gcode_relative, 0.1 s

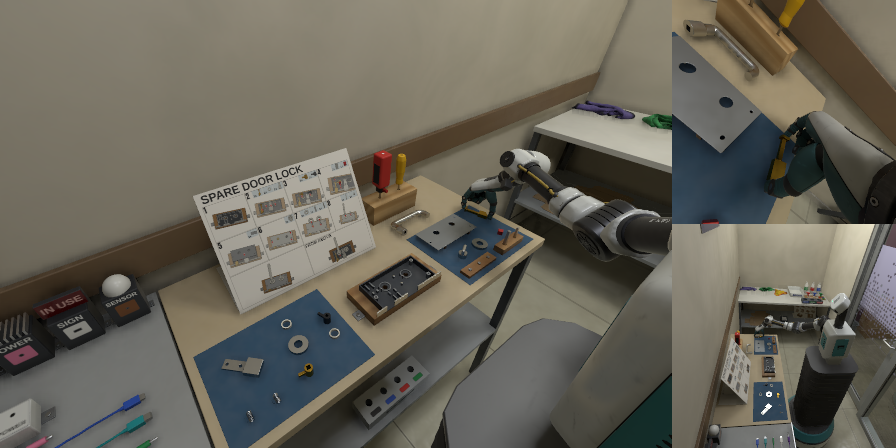R 537 -549 819, 0 0 -100, 99 17 0, 50, tips 15 1 124, 15 90 125, 6 44 74, -10 40 66, -21 39 60. Base. Camera 77 325 1452, 66 -44 -61, -58 -82 -3

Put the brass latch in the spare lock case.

G91 G1 X0.0 Y0.0 Z0.0 A0.0 B0.0 C0.0 S34.6
M100 (thumb) 0.2 7.8 0.2
M100 (index) 0.5 -6.9 -0.1
M100 (middle) 0.0 0.0 -2.1
M100 (ring) 0.0 0.0 -2.1
M100 (little) 0.3 0.0 -2.1
